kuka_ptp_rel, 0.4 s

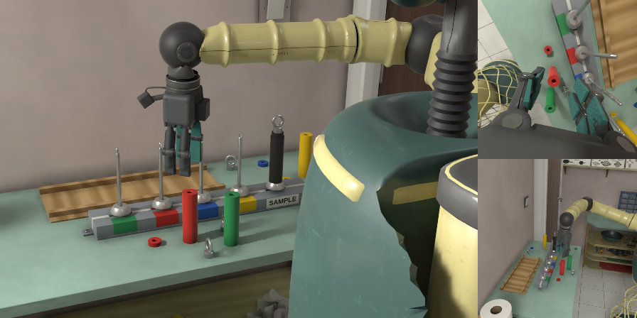R joints 102 20 89 102 98 91 29, 677 100 178, 6 -1 -100, 79 -61 6, 56. Torso joints 548. Base. Camera -542 507 709, 85 -37 -38, -39 -92 2

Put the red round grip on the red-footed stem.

PTP_REL {A1 -2.07, A2 1.01, A3 -0.68, A4 1.04, A5 -0.12, A6 -1.35, A7 -6.14}
SET_torso({t1 -2.4})
